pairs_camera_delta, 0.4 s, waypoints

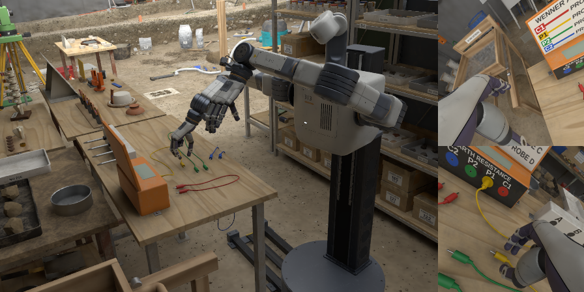R -147 36 1738, 9 93 35, -93 21 -31, 25, tips 15 27 124, 23 67 125, 6 66 125, -10 40 66, -21 39 60. L 13 -75 1338, 7 91 42, 78 -31 55, 96, tips 15 12 123, 21 -106 124, 4 -106 125, -13 -107 122, -28 -104 102. Base. Camera 1600, -7 -91 -42

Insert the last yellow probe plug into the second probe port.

R: position x=-9 y=+28 z=+8 rotation rx=+0.0 ry=-0.5 rz=-0.2 grip=+1 thumb thumb_x=+0 thumb_y=+0 thumb_z=+0 index index_x=+0 index_y=+0 index_z=+0 middle middle_x=+0 middle_y=+0 middle_z=+0 ring ring_x=+0 ring_y=+0 ring_z=+0 little little_x=+0 little_y=+0 little_z=+0 | L: position x=+0 y=+0 z=+0 | base forward=+0 left=+0 turn_left=+0.0
